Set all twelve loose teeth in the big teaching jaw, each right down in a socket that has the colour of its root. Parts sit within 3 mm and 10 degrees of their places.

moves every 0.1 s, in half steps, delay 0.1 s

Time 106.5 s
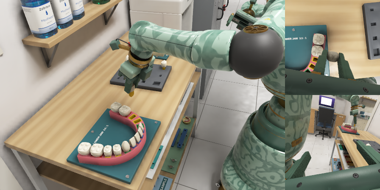C538 R601612505451510413418460541110e700610548 L483616409473593523565500576025e547552347

L514498433500510500500
L509500453499506498500
L506500468
L504500484500502500500
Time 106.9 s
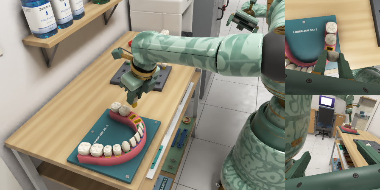C538 R601612505451510413418460541110e700610549 L486616396475593525570500571025e557551340

L501500494
hold
hold
hold
hold
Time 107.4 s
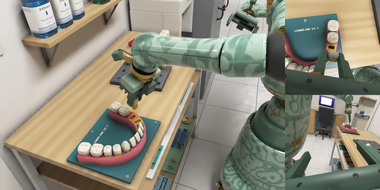C538 R601612505451510413418460541110e700610549 L486616394475593525570500571025e558550340

L492520508
L484540517
L484548517498500500500
L489544510
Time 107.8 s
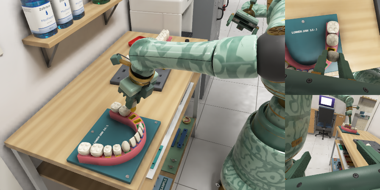C538 R601612505451510413418460541110e700610549 L484622397475594525570500571025e555551341

L497540503
L500538500
L500536498
L500534500
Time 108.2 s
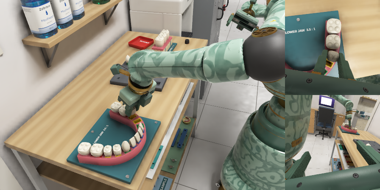C538 R601612505451510413418460541110e700610549 L483630397475594524570500571025e552552343

L502520500
hold
hold
L500502500500500500511
